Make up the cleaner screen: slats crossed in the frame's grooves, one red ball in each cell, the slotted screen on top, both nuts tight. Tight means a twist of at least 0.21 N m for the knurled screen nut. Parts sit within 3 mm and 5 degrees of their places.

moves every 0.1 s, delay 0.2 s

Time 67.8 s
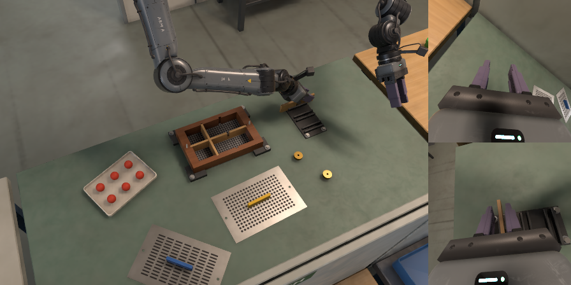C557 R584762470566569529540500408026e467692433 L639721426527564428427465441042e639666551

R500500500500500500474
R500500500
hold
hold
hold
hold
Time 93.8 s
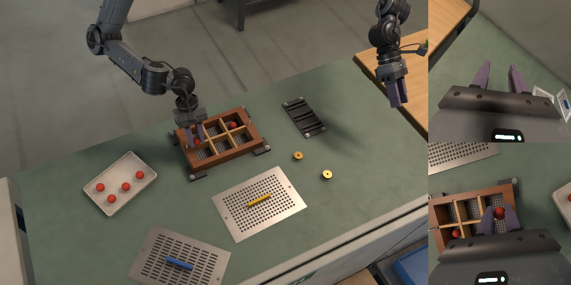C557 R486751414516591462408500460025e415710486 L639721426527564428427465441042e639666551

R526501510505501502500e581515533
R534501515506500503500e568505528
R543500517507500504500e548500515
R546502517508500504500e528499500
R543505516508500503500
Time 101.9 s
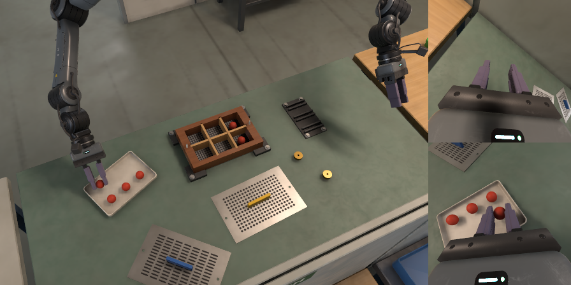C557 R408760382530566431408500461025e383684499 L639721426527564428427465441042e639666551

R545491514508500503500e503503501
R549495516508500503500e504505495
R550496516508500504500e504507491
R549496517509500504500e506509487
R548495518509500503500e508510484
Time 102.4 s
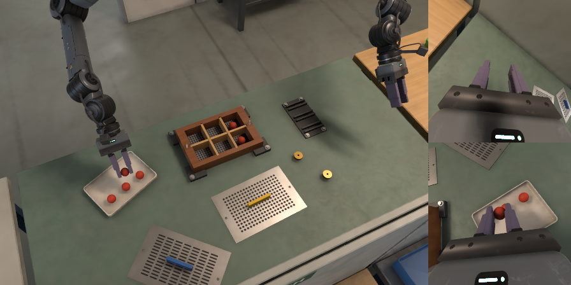C557 R432754389525577441408500461025e384685498 L639721426527564428427465441042e639666551

R547495521508499503500e509511483
R546496524508499504500e512514481
R545496527509500504500e517518480
R544496528509500503500e524522479
R542496531509500504500e532526478
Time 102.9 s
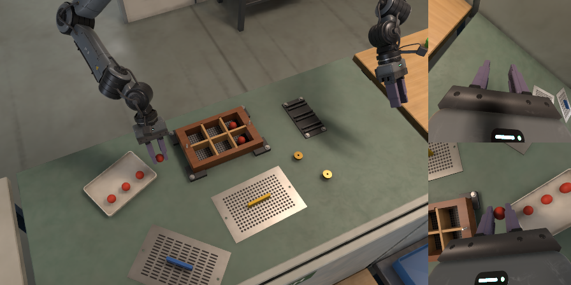C557 R458751401519587454408500461025e390692489 L639721426527564428427465441042e639666551

R539496532509500504500e535524472
R530497525507500503500e528515468
R520499517505500502500e514503464
R518498514504499501500e501487449
R517498514504499501500e493470434
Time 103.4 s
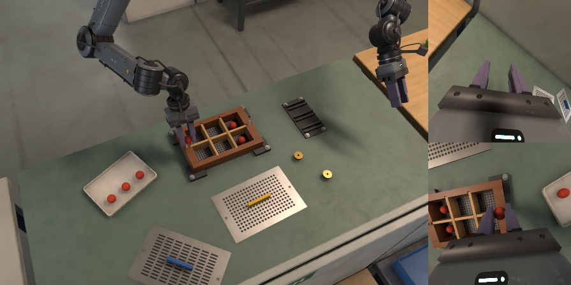C557 R477749415514593465408500461025e403701474 L639721426527564428427465441042e639666551

R514499514505500501500e497462430
R512500516505500501500e506461436
R512500517505500502500e515465443
R513500516505500502500e522468450
R514500515505501502500e526472455
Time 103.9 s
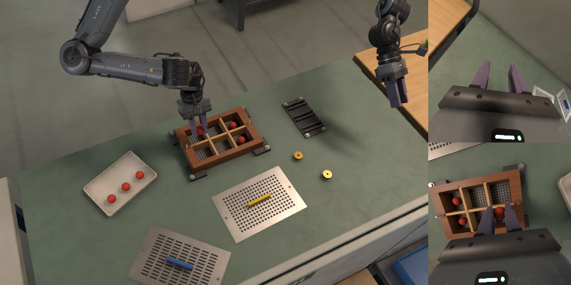C557 R486748423513595471408500460025e404683440 L639721426527564428427465441042e639666551

R513500515505501502500e530476463
R516505518505500502500e534486473
R520512520505500503500e537496480
R516519516504500502500e528500489
R509524508e512501496
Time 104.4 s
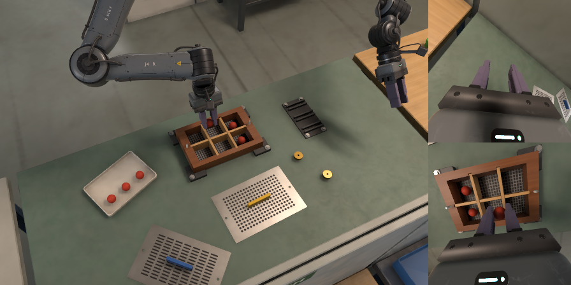C557 R495750432509597479408500461025e421674421 L639721426527564428427465441042e639666551

R502527503501500500500e501504502
R500527501
R500525500
R500522500500500500510e493511509
R500513500500500500505e495509507
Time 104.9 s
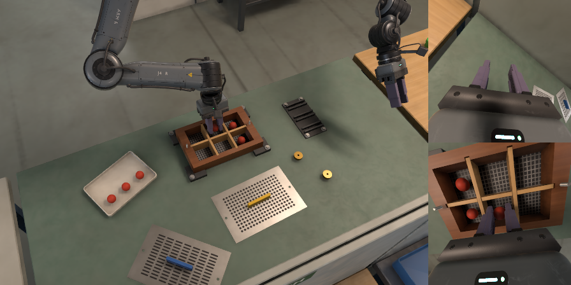C557 R497765434508598481408500461025e423677422 L639721426527564428427465441042e639666551

hold
hold
hold
hold
hold
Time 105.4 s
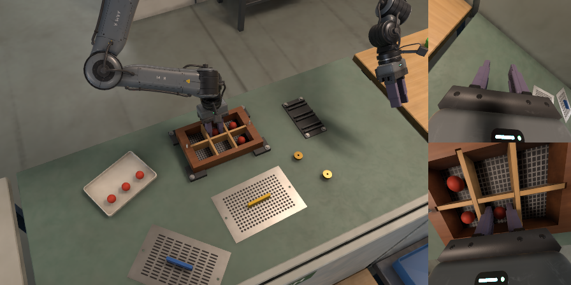C557 R497768434508598481408500461030e422679424 L639721426527564428427465441042e639666551

hold
R500496500
R500492500
R500484500
R499477499500500500509
R495474496499501499500e498485491
R488474492496502498500e489482493
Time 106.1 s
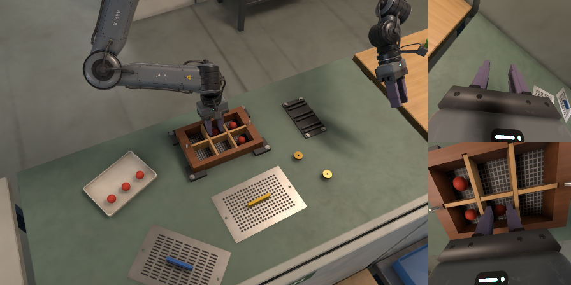C557 R497761434508598481408500460030e423677423 L639721426527564428427465441042e639666551

R474482484493504498500e469482502
R464491477491506497500
R461497476490506496500
R463499477489506496500
R465499478489506496500
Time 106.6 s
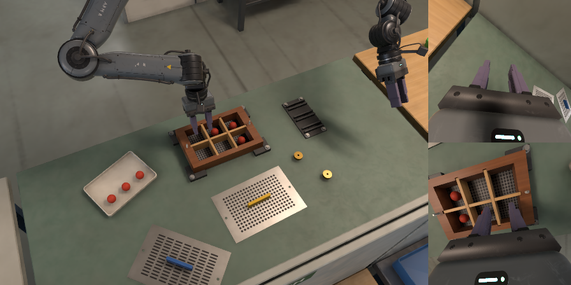C557 R482753425511594467405500468039e404666427 L639721426527564428427465441042e639666551

R466499478490505496500
R466498478490505497500
R465498476489506497500
R463498475488506497500
R460498474487506497500
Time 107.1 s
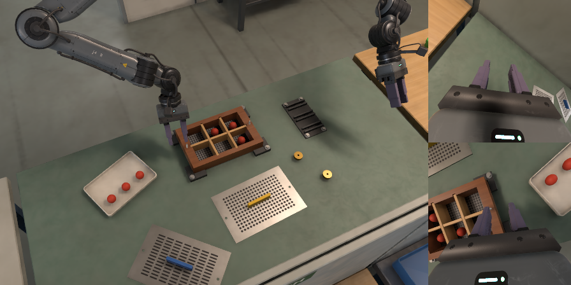C557 R463752413511585448402500479039e383653441 L639721426527564428427465441042e639666551

R456498472487506498500
R457499472487506498500
R460502475487506498500
R470507482490505499500
R483513490494503500500
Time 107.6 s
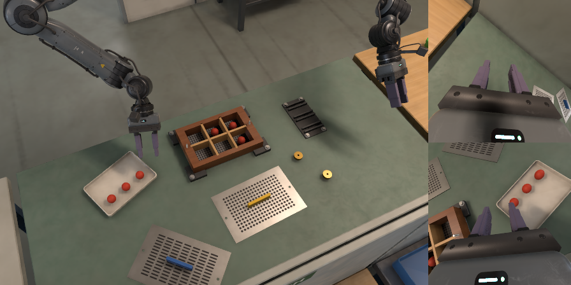C557 R439752399506570429400500491039e377649448 L639721426527564428427465441042e639666551

R493512495
R498506498
hold
R500500500
hold
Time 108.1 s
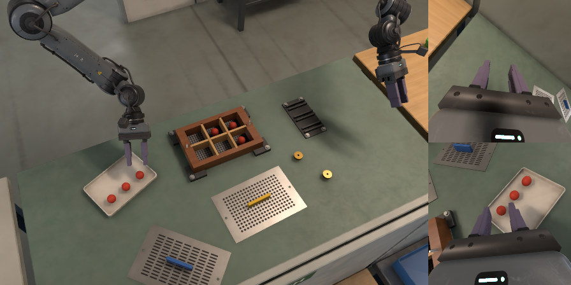C557 R434756397505566425400500494039e379653447 L639721426527564428427465441042e639666551

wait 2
R500506493
R501512487
R502516488500500499500
R501519492
R500519497
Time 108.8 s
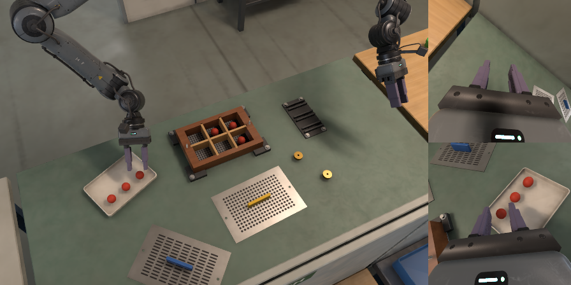C557 R435760392505566425400500494039e381655445 L639721426527564428427465441042e639666551

R501516500
R500509500
R500503500
hold
R500500500500500500480
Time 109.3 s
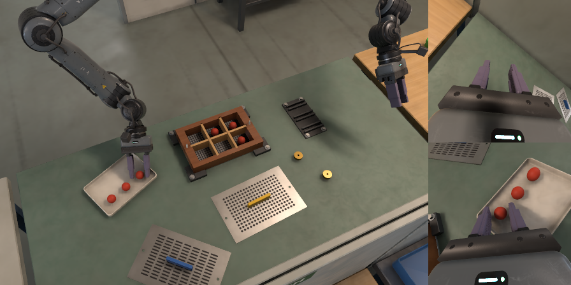C557 R435767391505566425400501494039e383660444 L639721426527564428427465441042e639666551

hold
hold
hold
hold
hold
hold
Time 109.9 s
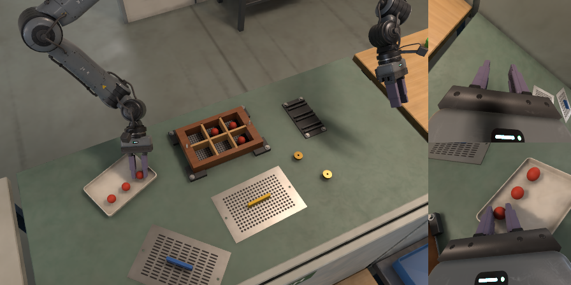C557 R435767391505566425400501494026e383660444 L639721426527564428427465441042e639666551

hold
R501488501500500501490
R504477502501500501500
R514474505504498500500
R526477509507496500500
R538485514510495501500
R547493518512494502500
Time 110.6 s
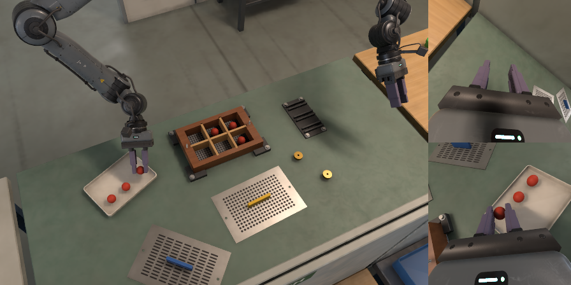C557 R439758393506569428400500492025e380653445 L639721426527564428427465441042e639666551

R550497520513493502500e513504484
R549498520513493502500e518507479
R547498519513493503500
R546498519513493503500
R546497519513493503500
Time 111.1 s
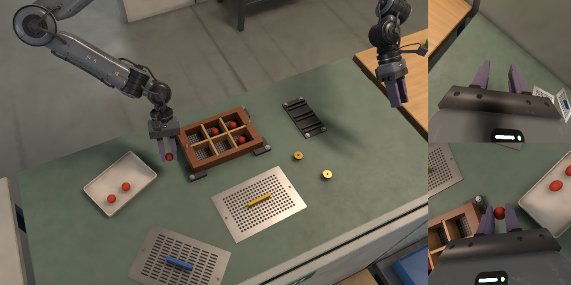C557 R465755403511583446402500479025e388656436 L639721426527564428427465441042e639666551

R547497520513493504500
R549498520513493505500e561523470
R549498520513494506500e566518471
R542504517511495506500
R531514514509496504500
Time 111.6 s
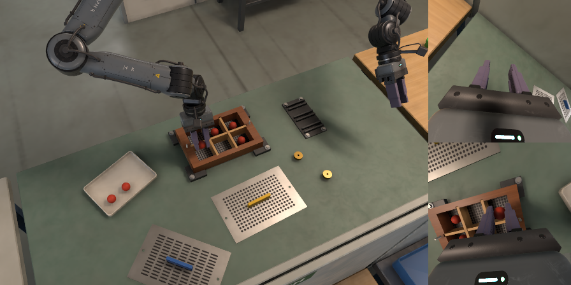C557 R492753413512594469406501466025e415668421 L639721426527564428427465441042e639666551

R519522510506497502500
R509526505
R503526502
R501523500500500500510
R500515500500500500505
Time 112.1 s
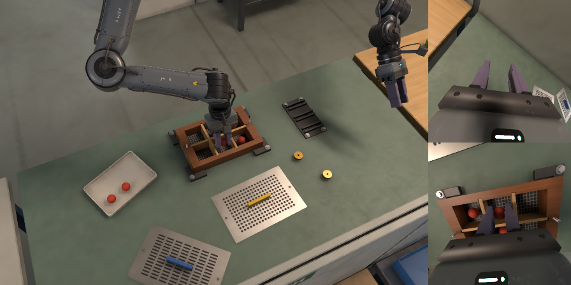C557 R504763418508598481408500461025e428675420 L639721426527564428427465441042e639666551

R500506500
hold
hold
hold
hold
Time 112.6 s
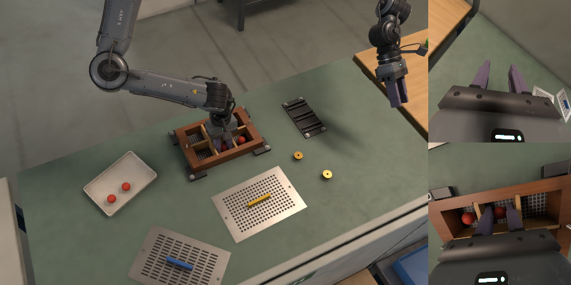C557 R504768418508598481408500461030e428676421 L639721426527564428427465441042e639666551

hold
R500496500
R500492500
R500484500
R499477499500500500509
R495473497499500499500
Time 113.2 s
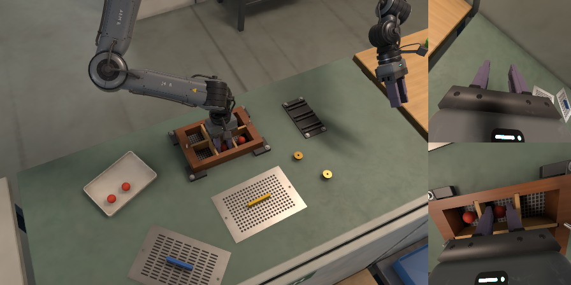C557 R504765418508598481408500461030e427675420 L639721426527564428427465441042e639666551

R487475494497500499500
R472484488494500498500
R461494483492500497500
R454500482491500496500
R454502481490500495500
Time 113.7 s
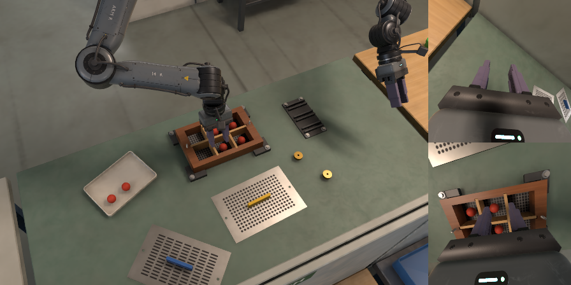C557 R495754414511596474408500461039e413668422 L639721426527564428427465441042e639666551

R454502480490500495500
R454502480490500495500
R453502480490499495500
R453502480490499495500
R453501479489500495500
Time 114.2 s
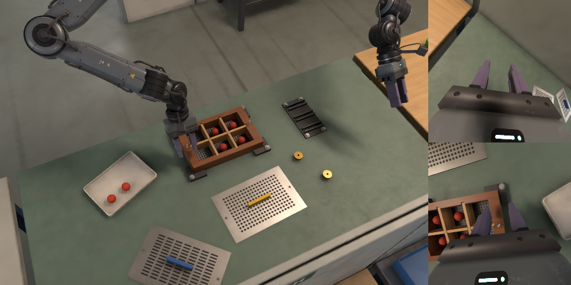C557 R469755404518589457408500461039e385654439 L639721426527564428427465441042e639666551

R453501479489500495500
R453501480489500495500
R453502480490500495500
R454502481490500495500
R455501481490500495500
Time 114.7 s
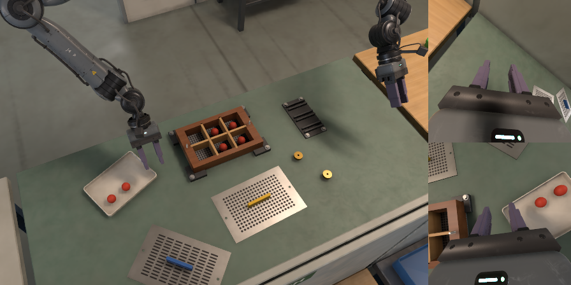C557 R443755394525577441408500461039e375644450 L639721426527564428427465441042e639666551

R464500485492500496500
R475500490494500498500
R487501495
R496501498499500499500
hold
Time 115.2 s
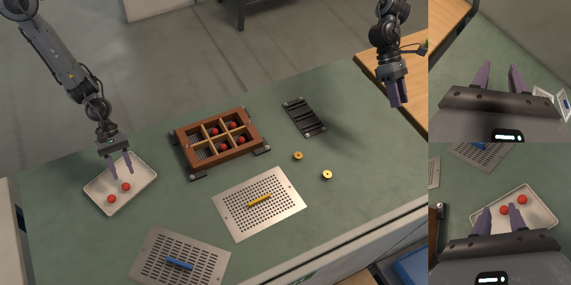C557 R423756386530566431408500460039e374642452 L639721426527564428427465441042e639666551

hold
hold
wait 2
R504506494
R506512489
R506517489
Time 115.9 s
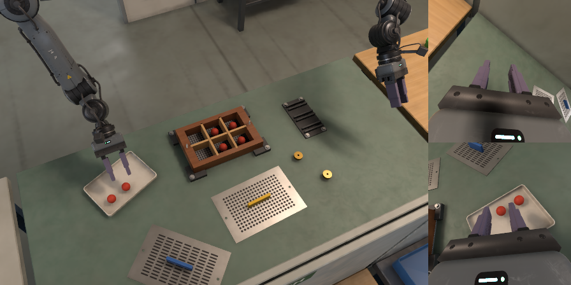C557 R423756385530565431408500460039e374644451 L639721426527564428427465441042e639666551

R503519493
R502519497e509515491
R501516499
R500509499
hold
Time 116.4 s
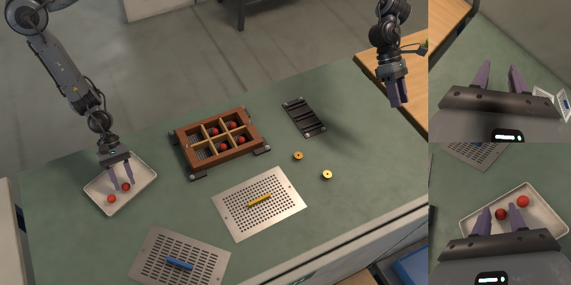C557 R425766381530565431408500460039e379652447 L639721426527564428427465441042e639666551

hold
R500500500500500500480
hold
hold
hold
hold
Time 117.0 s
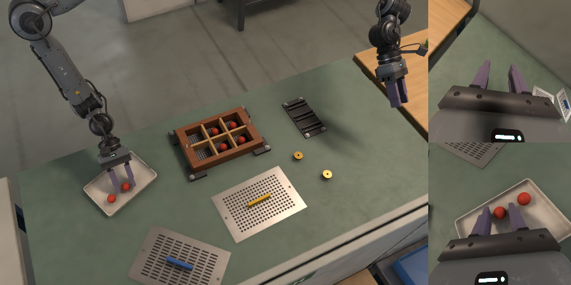C557 R425767381530565431408500460039e379653447 L639721426527564428427465441042e639666551

hold
hold
hold
R501488501
R504477503501500501490
R511474509504500502500
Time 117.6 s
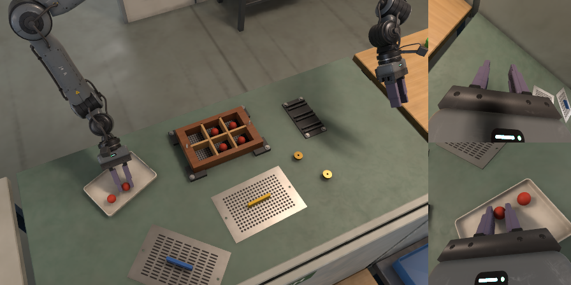C557 R425767381530565431408500460026e378651448 L639721426527564428427465441042e639666551

R520477516506500503500
R530485524509500504500
R537493531512500505500
R540496534512500505500
R541497535513500505500
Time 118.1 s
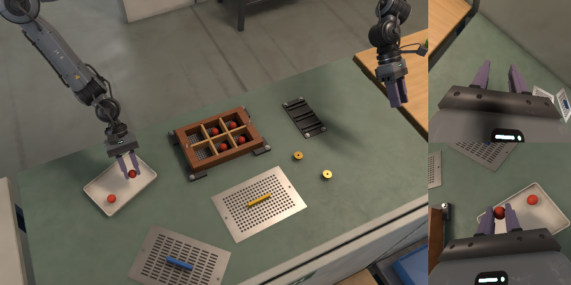C557 R436756390526574438408500461025e375643450 L639721426527564428427465441042e639666551

R541497534513500506500
R540497534513500506500
R540497535513500506500
R540497535513500506500e531525469
R540498534513500506500e541528463
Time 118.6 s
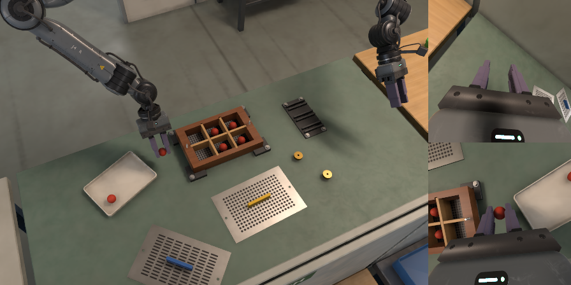C557 R459754409518589458408500461025e381650442 L639721426527564428427465441042e639666551

R538500532512500506500
R531508526510500505500
R522517519508501504500
R512523511505501503500
R505526506
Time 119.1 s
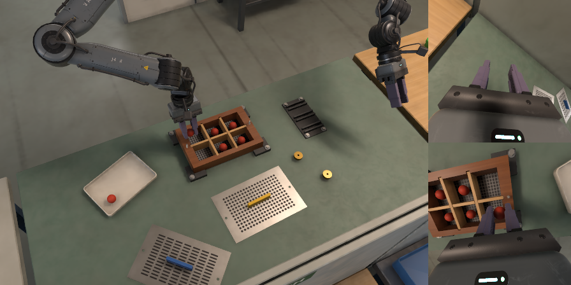C557 R479755425510597478408500460025e403664427 L639721426527564428427465441042e639666551

R501525502
R500522501500500499510
R500512500500500499505
hold
R500500499
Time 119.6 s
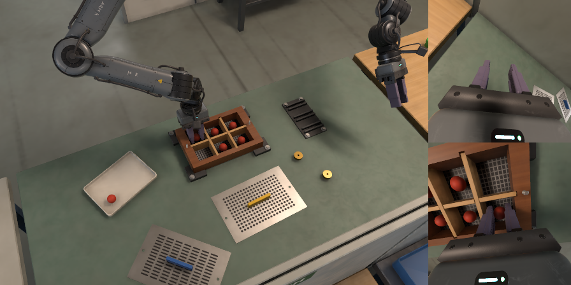C557 R481768428508598481408500461025e405670428 L639721426527564428427465441042e639666551

hold
hold
hold
hold
R500496500
R500490500
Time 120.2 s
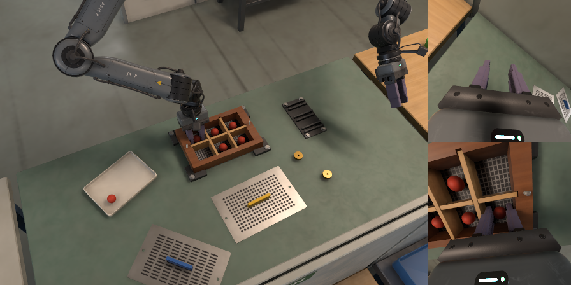C557 R481768427508598481408500461030e405670428 L639721426527564428427465441042e639666551

R500481500
R499474499500500500509
R492473493498500500500
R482477485496500498500
R470487477493500496500
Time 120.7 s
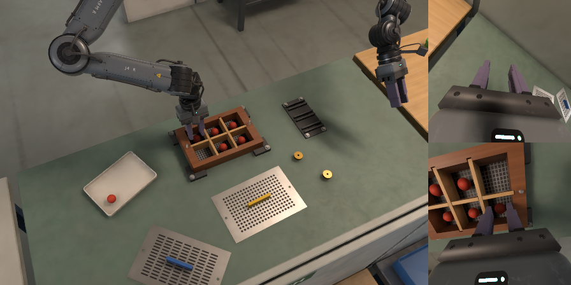C557 R480757426509597479408500460030e403665427 L639721426527564428427465441042e639666551

R461497470490500496500
R457502467489500495500
R457502465489500495500
R456502464488500495500
R456502464488499494500
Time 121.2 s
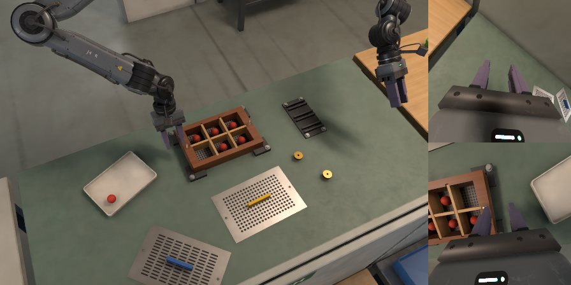C557 R459754410516592463408500461039e381649442 L639721426527564428427465441042e639666551

R456502465488499494500
R456502465488500495500
R456502465488500495500
R456501465488500494500
R456501466488500494500
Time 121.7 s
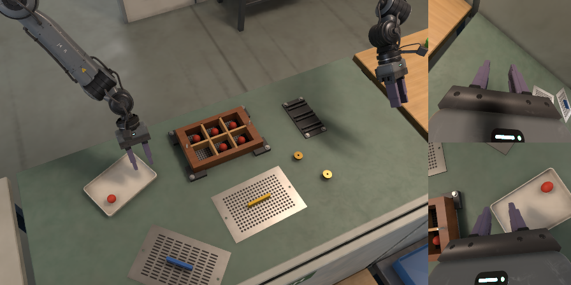C557 R435755391524579444408500460039e374640451 L639721426527564428427465441042e639666551

R457502467488500495500
R466502473490500496500
R476501481493500497500
R487501490
hold
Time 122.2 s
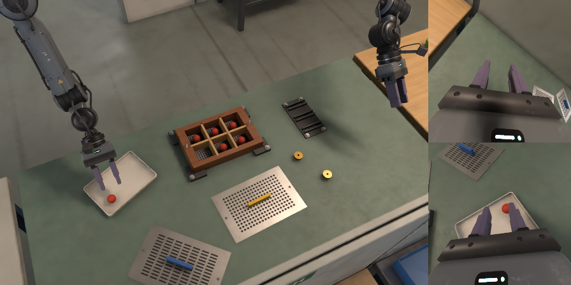C557 R414756376531565430408500460039e374643452 L639721426527564428427465441042e639666551

R500500500
hold
hold
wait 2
R503506494
R506512489
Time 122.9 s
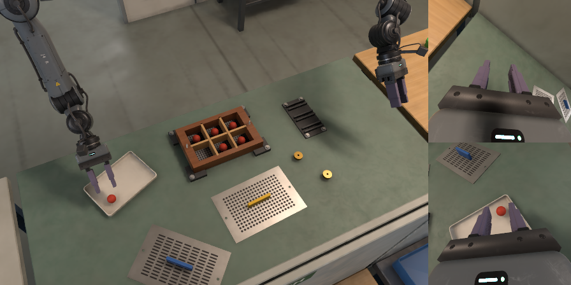C557 R413756375530565430408500460039e374643451 L639721426527564428427465441042e639666551

R506517489
R503519493e510516489
R501519497e509514491
R501515498
R500510501
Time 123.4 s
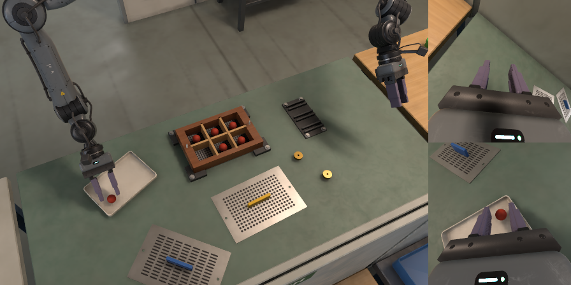C557 R415764371531565430408500460039e379651447 L639721426527564428427465441042e639666551

hold
hold
R500499499500501500480
hold
R500500500
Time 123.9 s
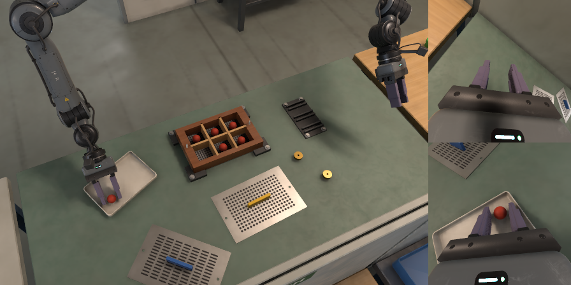C557 R415767371530565430408500460039e379653446 L639721426527564428427465441042e639666551

hold
hold
hold
hold
hold
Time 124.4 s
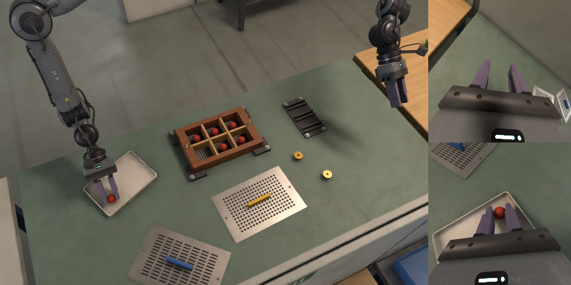C557 R415767371530565430408500461026e379653446 L639721426527564428427465441042e639666551

R501488501
R504477502501500500490
R512474506503499502500
R522477513505499503500
R534485519508500503500
R542494524510500504500
